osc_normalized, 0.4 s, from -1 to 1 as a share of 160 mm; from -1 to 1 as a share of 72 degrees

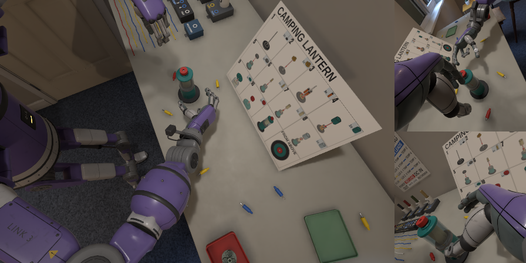R 522 -99 119, -1 93 -38, 100 0 -1, 80, tips 15 -1 125, 24 94 126, 7 95 125, -10 40 66. L 481 93 228, 0 0 -100, -35 94 0, 40, tips 15 -19 124, 24 -74 125, 7 -74 125, -10 -40 66. Base. Camera 456 -400 681, 5 32 -94, 92 -37 -8

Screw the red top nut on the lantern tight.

[-0.003, -0.063, 0.118, 0.000, 0.000, -0.003, -0.68, 0.000, 0.000, 0.000, 0.000, 0.000, 0.000, 0.000, 0.000, 0.000, 0.000, 0.000, 0.000, 0.002, 0.000, 0.000, 0.000, 0.000, 0.000, 0.16, 0.000, 0.000, 0.000, 0.000, 0.000, 0.000, 0.000, 0.000, 0.000, 0.000, 0.000, 0.000, 0.000, 0.000, 0.000]
